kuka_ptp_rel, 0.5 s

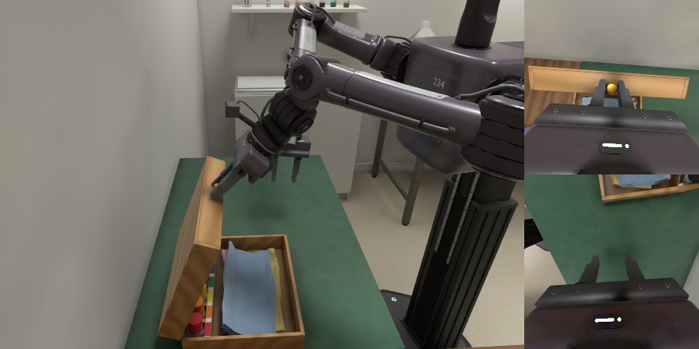R joints 114 29 -114 111 -71 10 91, 452 -103 172, 8 -1 -100, 98 -19 9, 46. L joints 106 39 -95 96 -65 -18 135, 653 124 301, 66 -11 -74, -17 -99 0, 21. Torso joints 735. Base. Camera 702 734 681, -19 -85 -50, -98 22 1

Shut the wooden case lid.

L: PTP_REL {A1 -2.29, A2 7.70, A3 0.25, A4 15.02, A5 -0.52, A6 -6.61, A7 6.09}
L: GRIP(15.5)
